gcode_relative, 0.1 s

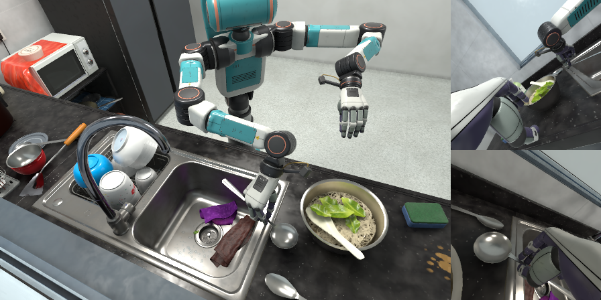R 746 -205 240, 16 6 -98, 36 -93 1, 5, tips 15 37 121, 24 58 122, 6 57 123, -8 29 64, -17 31 56. L 610 130 329, 41 -23 -88, -76 44 -47, 49, tips 14 -16 122, 21 -80 123, 4 -80 123, -13 -81 119, -28 -82 106. Camera 1126 -390 957, -68 17 -71, 34 94 -10

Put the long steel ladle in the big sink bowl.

T1 G91 G1 X-8.5 Y-21.3 Z-0.4 A0.0 B0.0 C0.0 S0.0
T2 G91 G1 X0.0 Y0.1 Z0.0 A0.0 B0.0 C0.0 S49.1
